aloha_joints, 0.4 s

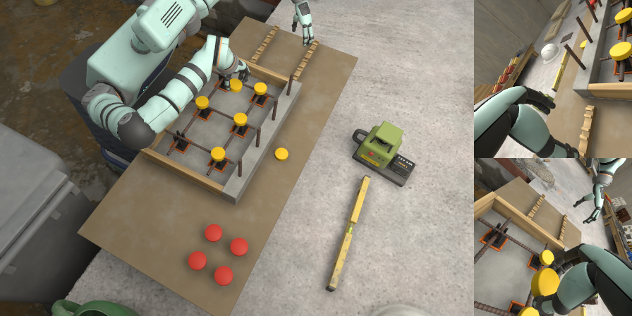R joints 145 54 -78 103 138 -80 34, 498 30 383, -1 -14 -99, 31 94 -14, 39, tips 13 12 104, 18 64 105, 3 64 105. L joints 112 104 -61 100 138 -84 16, 587 346 363, 0 0 -100, -82 57 0, 66, tips 13 0 105, 18 -79 105, 3 -79 105. Torso joints 31. Base. Camera 843 -592 1217, -22 41 -88, 88 48 0
[1.954, 1.815, -1.067, 1.744, 2.414, -1.465, 0.283, 0.82, 0.013, 0.000, 0.105, 0.018, -0.079, 0.105, 0.003, -0.079, 0.105, 2.531, 0.946, -1.365, 1.793, 2.406, -1.402, 0.593, 0.48, 0.013, 0.012, 0.104, 0.018, 0.064, 0.105, 0.003, 0.064, 0.105, 0.031, 0.000, 0.000, 0.000]

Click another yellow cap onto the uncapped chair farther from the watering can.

[1.955, 1.814, -1.067, 1.744, 2.413, -1.465, 0.284, 0.82, 0.013, 0.000, 0.105, 0.018, -0.080, 0.106, 0.003, -0.079, 0.105, 2.625, 0.748, -1.397, 1.841, 2.338, -1.299, 0.758, 0.30, 0.014, 0.029, 0.102, 0.018, 0.052, 0.104, 0.003, 0.058, 0.103, 0.031, 0.000, 0.000, 0.000]
